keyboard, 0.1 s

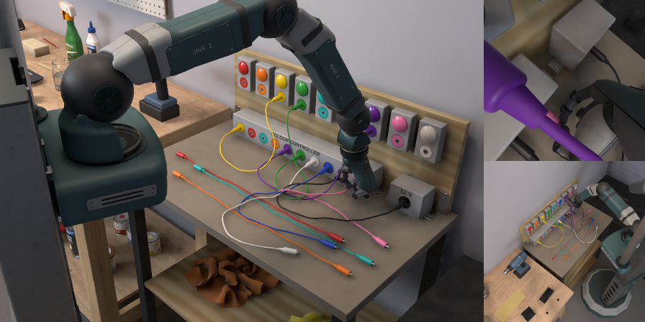R 264 773 1164, -32 81 49, 63 57 -53, 0, tips 16 40 106, 23 55 110, 6 45 63. Base. Camera 1656, 0 51 86, 100 1 0

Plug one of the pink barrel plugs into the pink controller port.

> thumb 0 -2 1 index 0 2 1 middle 0 0 2
